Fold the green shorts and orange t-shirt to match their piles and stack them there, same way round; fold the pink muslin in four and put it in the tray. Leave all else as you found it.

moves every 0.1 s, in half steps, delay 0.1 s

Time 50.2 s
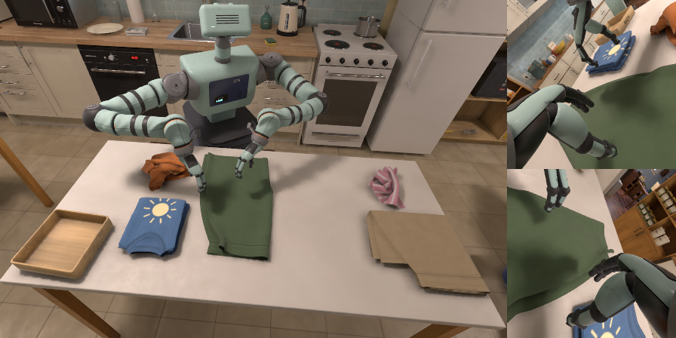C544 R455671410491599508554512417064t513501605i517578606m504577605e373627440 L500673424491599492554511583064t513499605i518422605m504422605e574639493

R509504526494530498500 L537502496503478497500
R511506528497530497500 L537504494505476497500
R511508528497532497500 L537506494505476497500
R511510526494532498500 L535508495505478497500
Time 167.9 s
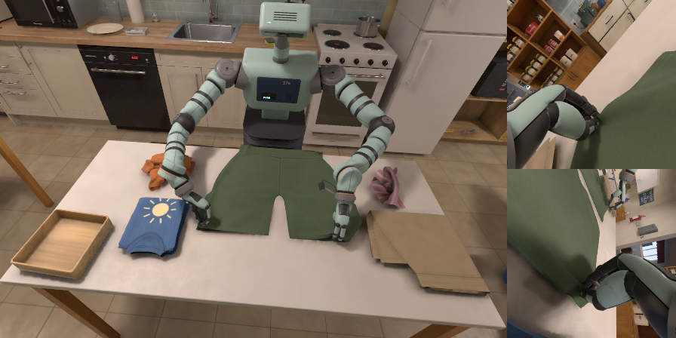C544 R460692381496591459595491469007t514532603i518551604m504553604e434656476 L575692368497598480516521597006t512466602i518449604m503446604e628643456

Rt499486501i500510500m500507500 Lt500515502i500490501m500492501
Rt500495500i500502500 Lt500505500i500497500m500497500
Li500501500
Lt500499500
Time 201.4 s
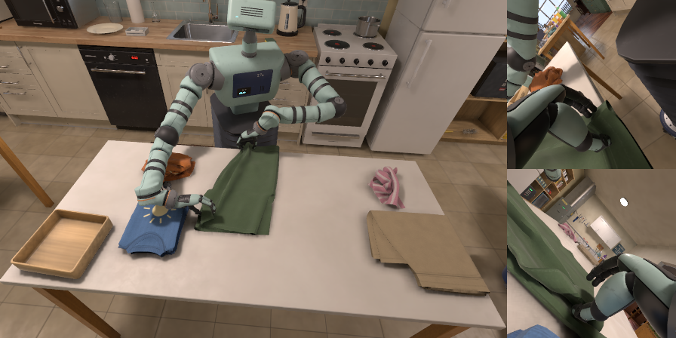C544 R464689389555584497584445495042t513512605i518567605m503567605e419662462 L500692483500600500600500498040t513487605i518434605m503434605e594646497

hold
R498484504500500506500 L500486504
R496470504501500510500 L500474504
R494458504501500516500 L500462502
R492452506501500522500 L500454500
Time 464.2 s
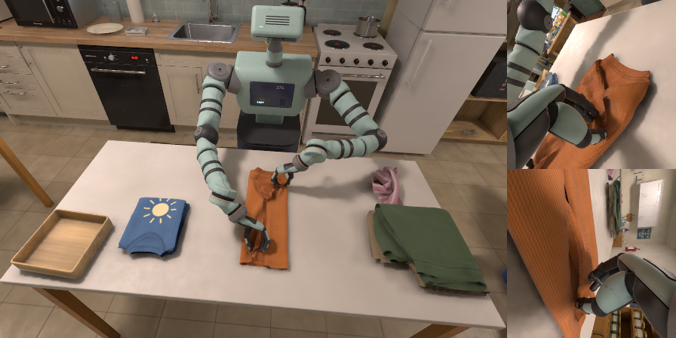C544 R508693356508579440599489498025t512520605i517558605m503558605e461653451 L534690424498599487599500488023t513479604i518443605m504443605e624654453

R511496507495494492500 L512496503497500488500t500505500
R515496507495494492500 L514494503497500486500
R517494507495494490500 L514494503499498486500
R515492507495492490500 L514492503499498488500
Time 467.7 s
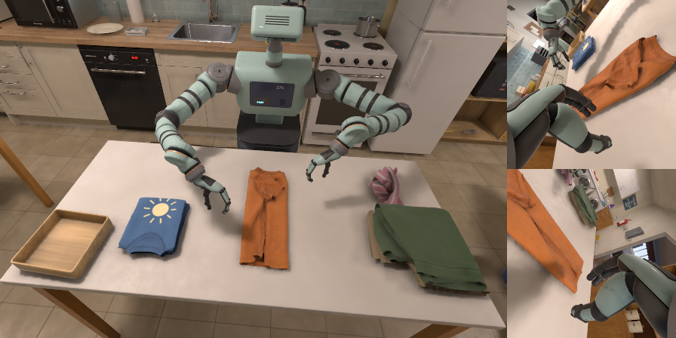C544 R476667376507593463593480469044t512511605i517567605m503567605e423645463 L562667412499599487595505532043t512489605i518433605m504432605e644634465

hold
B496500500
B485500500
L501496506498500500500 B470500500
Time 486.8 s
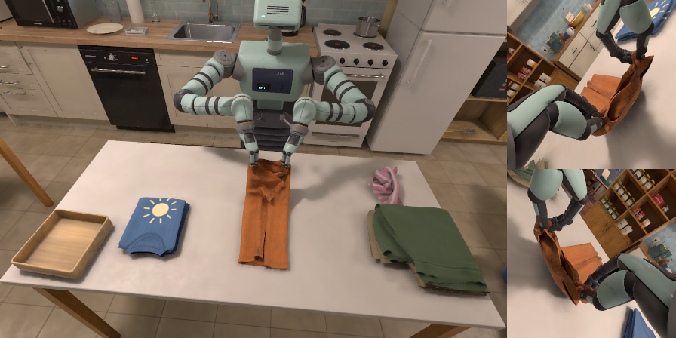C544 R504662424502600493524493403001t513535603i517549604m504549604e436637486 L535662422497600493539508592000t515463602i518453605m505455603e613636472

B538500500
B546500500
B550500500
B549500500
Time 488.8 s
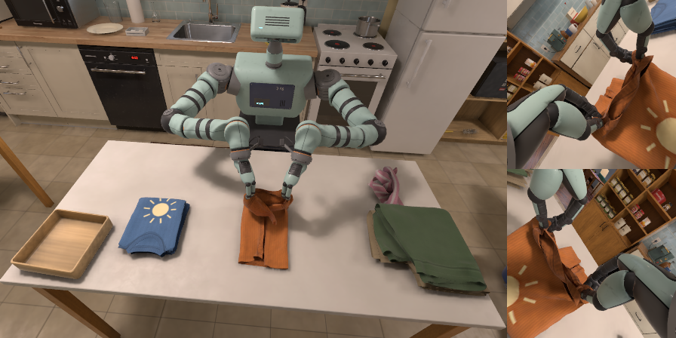C544 R501662388502600493524493403001t513535603i517549604m504549604e433637452 L532662386497600494539507592000t515463602i518453605m505455603e610636438

hold
hold
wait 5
R500498496 L500498496
R499500486 L499500486
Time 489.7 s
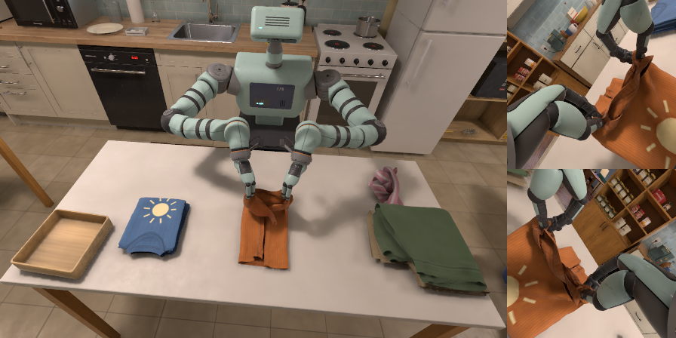C544 R501662387502600493524493403001t513535603i517549604m504549604e433637452 L532662385497600494539507592000t515463602i518453605m505455603e610636438

R498502478 L498502476
R497504472500502500500 L499504470500498500500
R495506466 L499506468
R497508464498502500500 L497508466498498500500
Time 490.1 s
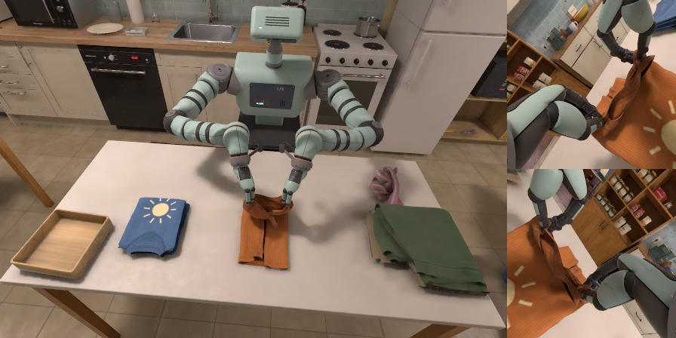C544 R501664381502600494524494403001t513535603i517549604m504549604e436638450 L532664379497600494538506592000t515463602i518453605m505455603e607637437

R497510466 L497510464
R497512468498502500500 L497512466
R495512468 L499512466498498500500
R495514470500502500500 L499514468
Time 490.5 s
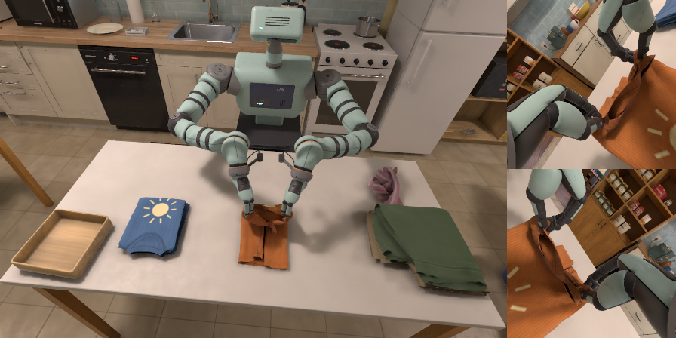C544 R500667373502600494522493403001t513535603i517549604m504549604e440639449 L531667370497600494537507593000t515463602i518453605m505455603e602638435

R495516470500504500500 L497516472500498500500
R497516472 L497516472
R498518474 L497516472500498498500
R498518476500502500500 L498518474
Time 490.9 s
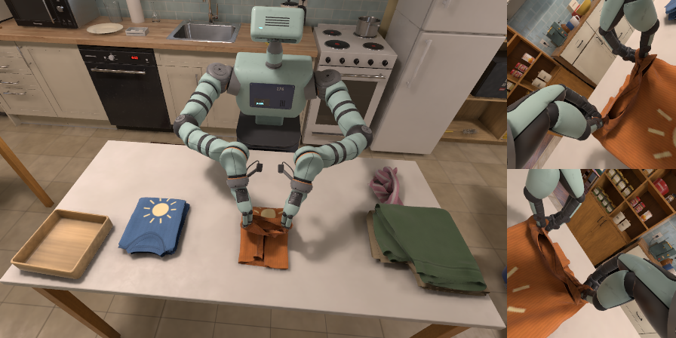C544 R499672366501600494521494402001t513535603i517549604m504549604e445640447 L531672363498600495536506593000t515463602i518453605m505455603e597640435

R496520476502502502500 L498522476502498500500
R498524476502502502500 L500524478502496500500
R498526478502502500500m500490496 L498526478502498498500
R496528480502502500500 L498528478502498498500
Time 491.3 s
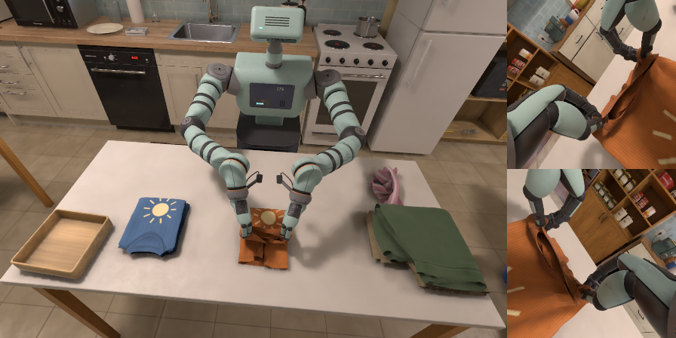C544 R499678360501600497519496402001t513535603i517549604m504549604e451641446 L530678357499600497535503594000t515463602i518453605m505455603e591641434

R496530480502502502500i500480490 L498530480502498498500
R498532482502502502500 L498532482502498500500
R499530484502502502500 L499530486502498500500
R497526488502502500500 L499526488
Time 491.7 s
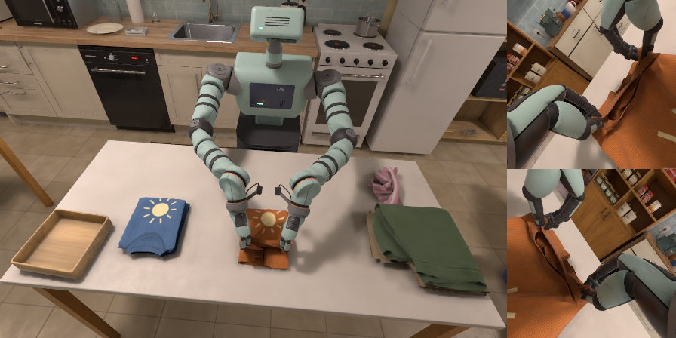C544 R498686355500600499518499402001t513535603i517549604m504548605e459642445 L530685353499600499534501594000t515463602i518453605m505456603e584642434

R497520492500502500500t505529483 L499520492500498498500
R500514496 L500514496
R500506502 L500506500500500500500
hold
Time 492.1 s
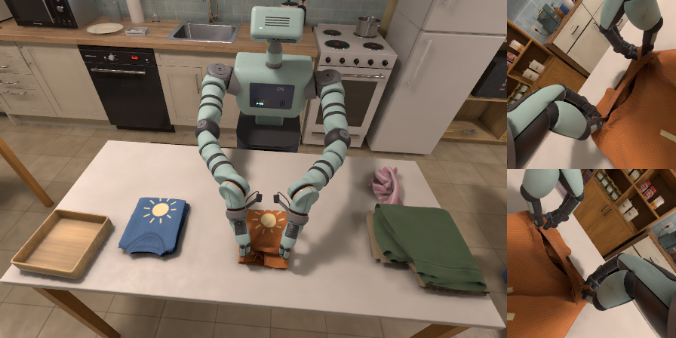C544 R498689353500600500517499402001t513535603i517549604m504548605e464642445 L529690351500600500533500594000t515463602i518453605m505456603e579643434

hold
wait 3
R499494506 L501494506
hold
hold
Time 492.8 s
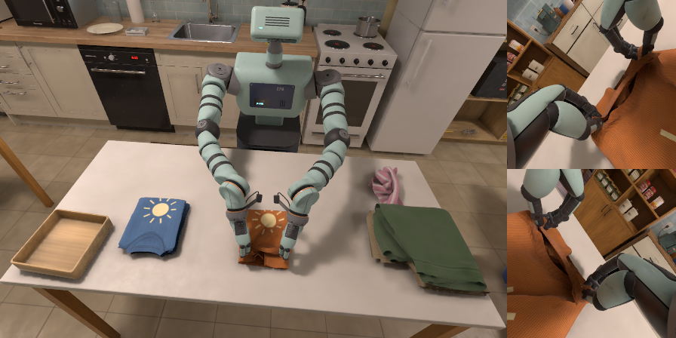C544 R498689353500600499517499401001t513535603i517549604m504548605e463642445 L529689351500600500533500594000t515463602i518453605m505456603e580643434

hold
R500496502498498500500t504526486i500481492m500491496 L498496500498502500500t501476487i498520490m499507497
R502494498496496498500t502514494i500490496m500496498 L494496497494504503500t499488495i499511495m499502499
R502494498494496499500t500497500i501500500m500502500 L494494497492504503500t498505501i499499499m499494501
R502494498492496499500t500493502i501502501m500503501 L494494497494504503500t497508502i500498500m500494502
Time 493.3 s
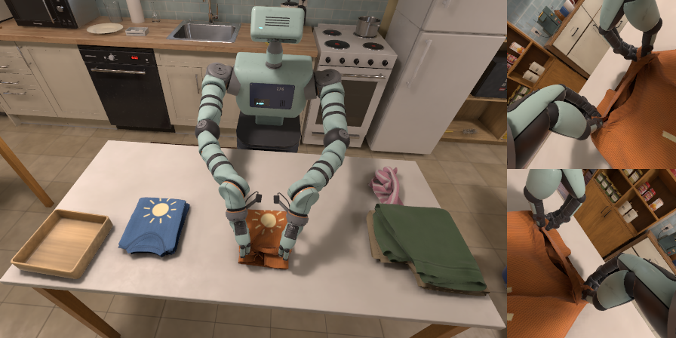C544 R498689352501600497519497402002t513534603i517549605m503549605e463642445 L529689350499600497535503594000t515463603i518452605m504456603e579643434

R502494498492498499500t500487501i501508500m500508500 L496494498492502503500t497516502i499492500m500488502
R502494500492500499500t500491501i501505500m500503500 L496494502490500503500t498510502i500495501m500495501
R502494504490500499500t500487500i501508500m500507500 L498494502492500503500t499510500i500493500m500493500
R500494504490500497500t500497500i500502500m500502500 L500492502492500505500t500502500i500499500m500499500
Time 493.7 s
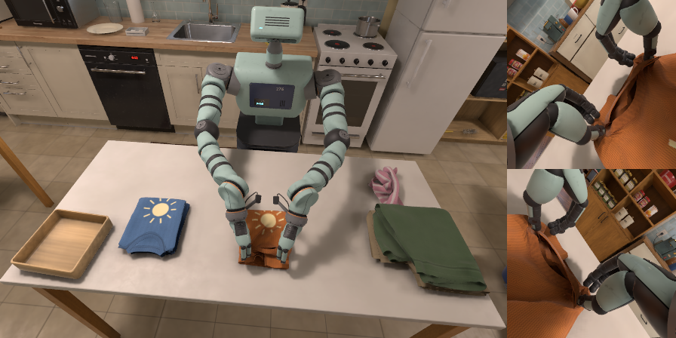C544 R498689351502600491520491402018t513524604i518555605m503554605e461644445 L527689348497600492536509593017t512475605i518446605m503446605e580644434

R500494504492500497500t500494500i500506500m500507500 L498492504490500505500t500506500i500494500m500494500
R502492504492500499500t500499500i500502500m500502500 L498494504490500503500t500502500i500498500m500498500
R505494506490500499500t500494500i500507500m500507500 L498494504492500503500t500507500i500493500m500493500
R505494506490500497500t500498500i500502500m500502500 L499494506492500503500t501501500i500499500m500499500
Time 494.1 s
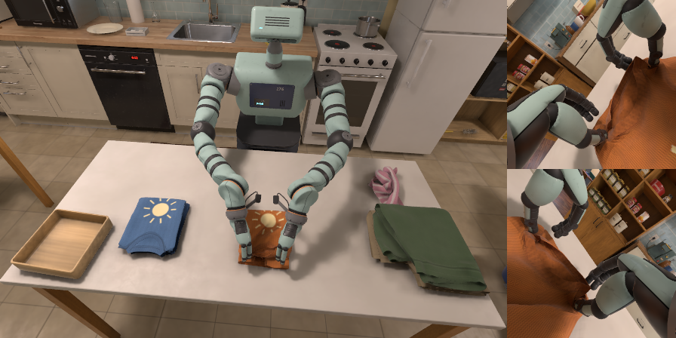C544 R499688350503599484520484403029t513518604i518560605m503560605e458646446 L527688348494599485535516592025t512480605i518442605m503442605e584646435

R504494504492500497500t500493500i500507500m500507500 L497494506490500503500t501506500i500494500m500494500
R506494503492498499500t500498500i500502500m500502500 L496496504490500505500t500502500i500498500m500498500
R507496505490498499500t500494500i500507500m500507500 L498496504492500505500t500507500i500493500m500493500
R504496504490500497500 L498494502492500503500t500507500i500493500m500493500
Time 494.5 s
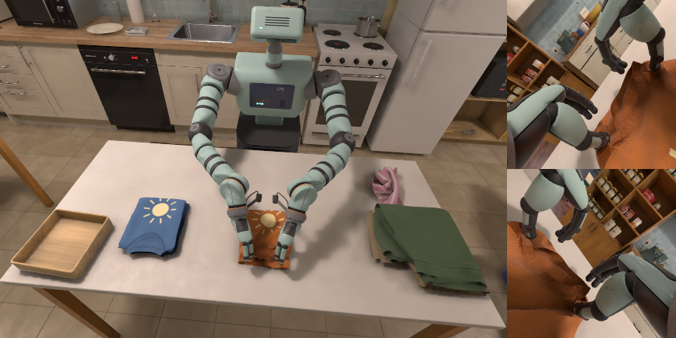C544 R500687350504597478520477405039t512514604i518565605m503565605e455647447 L526687348492597479535523591034t513484605i518437605m503437605e587648435

R503498492490500497500t500496500 L495496492490500503500
R502498482488500497500 L495500484488500505500m500497500
R502500480486500497500 L496500478486500505500
R500498478486500497500 L498500478486500505500
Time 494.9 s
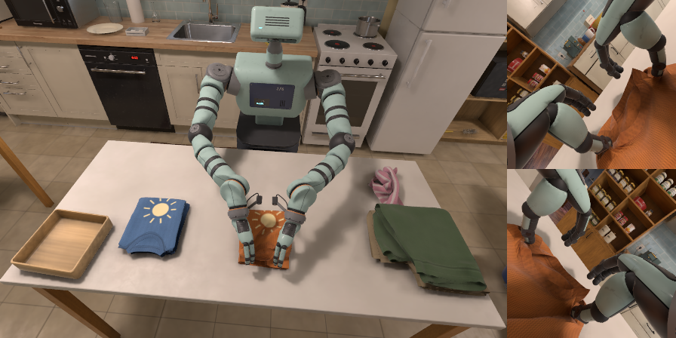C544 R501688347507595469520469407047t512510605i518570605m503570605e457649447 L525688345489595471534531589047t513490605i518431605m503430605e585649436

R498498478486500497500 L498498478486500505500
R498496480488500497500 L500496478486500505500
R496492482488500497500 L498492482488500505500
R499490486490502499500 L501488486490500503500
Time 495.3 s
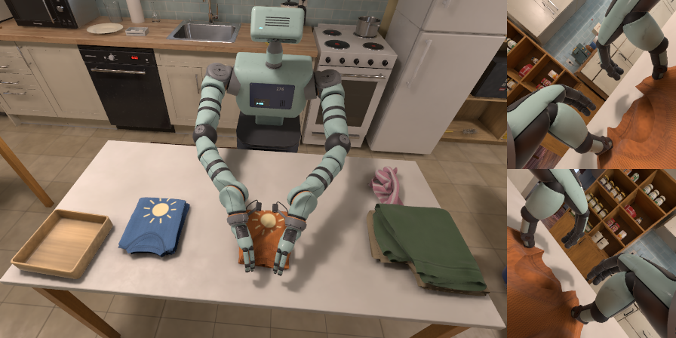C544 R501688341509591461519460411048t512509605i518570605m503570605e462648446 L525688339485592463533540585048t513491605i518430605m503430605e580649436

R497490494 L499490494
R500494502498500500500
L501496506498500500500
hold
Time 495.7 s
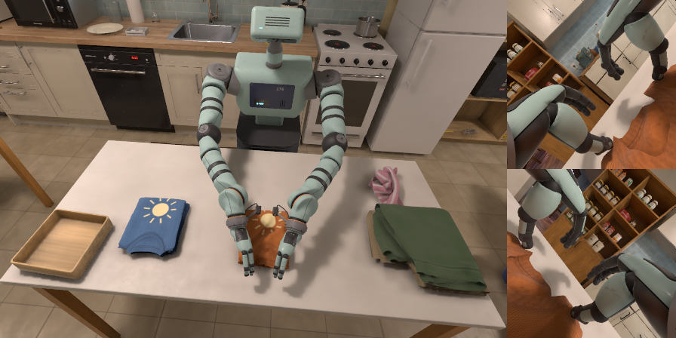C544 R501687338509590457519456412048t512509605i518570605m503570605e464647446 L524687336484590459532543584048t513491605i518430605m503430605e579648436

hold
hold
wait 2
R499494510
hold
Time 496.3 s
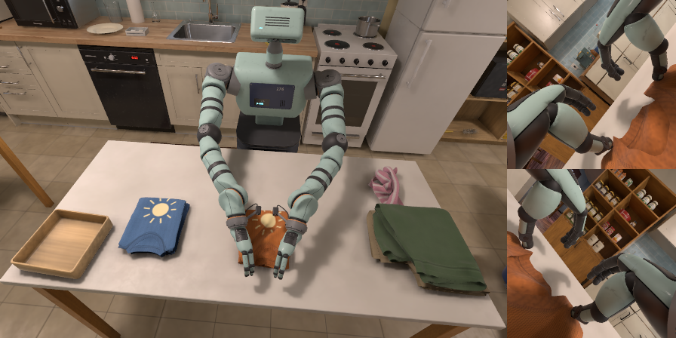C544 R501687339509590457519456412048t512509604i518570605m503570605e464648446 L524687336484590459532544584048t513491605i518430605m503430605e579648436

L501496508
R501496506
hold
hold
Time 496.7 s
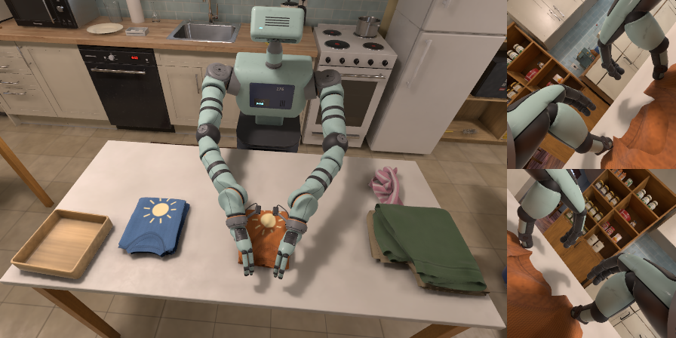C544 R500687339509590457519456412048t512509604i518570605m503570605e463648446 L524687337484590459532544584048t513491605i518430605m503430605e580649436

R499482508 L503482506
R495466509t500497500i500502500m500502500 L505466506t500503500i500498500m500498500
R489454511t500496500i500504500m500504500 L509454509t500504500i500496500m500496500
R487450515e468482499 L515450511502500500500t500504500e526476494
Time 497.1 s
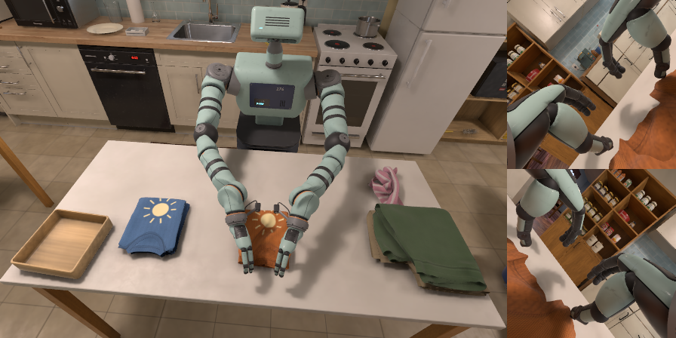C544 R499681339509590457519456412051t512507605i518572605m503571605e459646446 L526681337484590459532544584051t513493605i518429605m503429605e583647435

R484452522504500500500 L518452516504502498500
R483458530508498501500 L520456524508502497500
R482462540510498501500 L523460534510502497500
R480464548510498501500 L526464544510502497500
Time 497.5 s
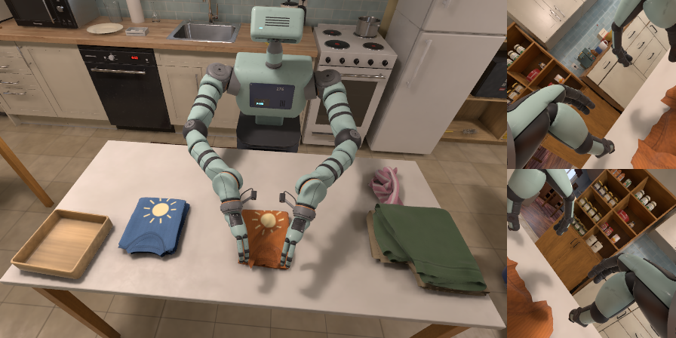C544 R496672345508592461519460410055t512506605i518574605m503574605e449643447 L530672341486592463534539585056t513495605i518427605m503427605e592643435

R481466558510498503500 L527468554510502495500
R480470568510498503500 L530470564510502495500
R479476578510498501500 L531474575510502497500
R480478586510498501500e436490528 L532480583510502497500
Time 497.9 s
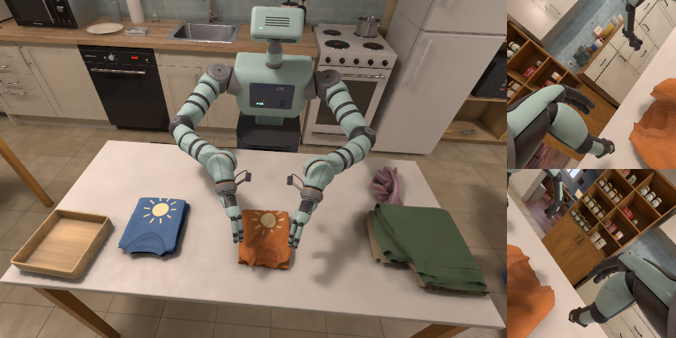C544 R491666359507594467521467408055t512506605i518574605m503574605e435643452 L536666355488594469536533587056t513495605i518426605m503427605e606642437

R480484586510498501500 L532484585510502497500
R481488582510498501500 L529488580510502497500
R484492568508498501500 L524494566508502497500
R489496551506498501500 L517496549506502497500e529488513
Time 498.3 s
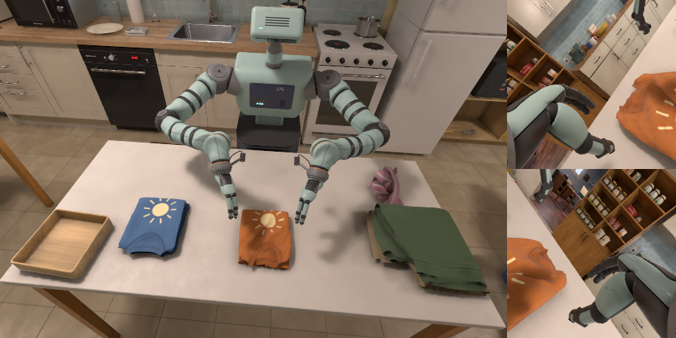C544 R487664377506596473523472407055t512506605i518574605m503574605e423641459 L543664372489596474538528588056t513495605i518426605m503427605e619641442

R495500529 L509498527
hold
hold
L500498502
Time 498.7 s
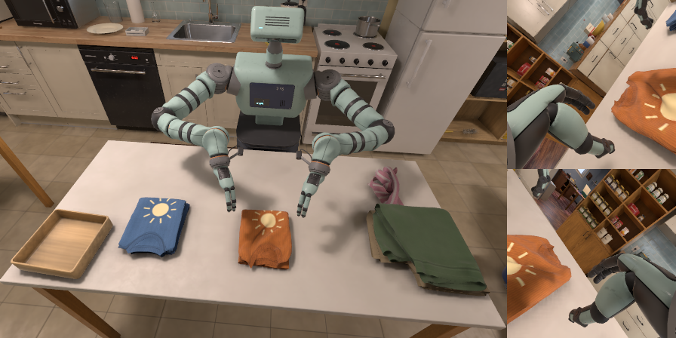C544 R486664380506596474523474406055t512506605i518574605m503574605e421640460 L544664375490596476538526589056t513495605i518426605m503427605e621639443

hold
hold
R500496500 L500496502
R500496498 L500496500
hold
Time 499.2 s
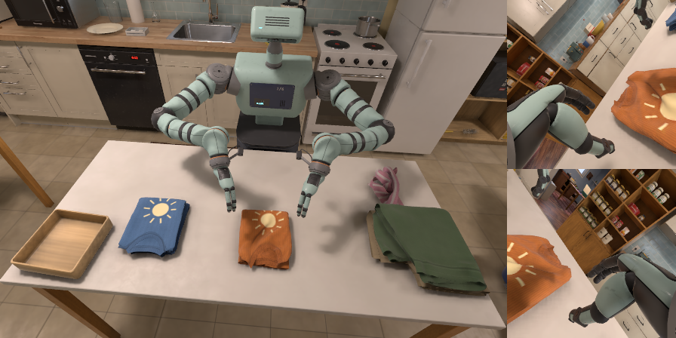C544 R486664380506596474523474406055t512506604i518574605m503574605e421640460 L544664375490597476538526589056t513495605i518426605m503427605e621639443

hold
L500498502
hold
R507498507502500500500 L497498508502498500500
R515500515 L490500519
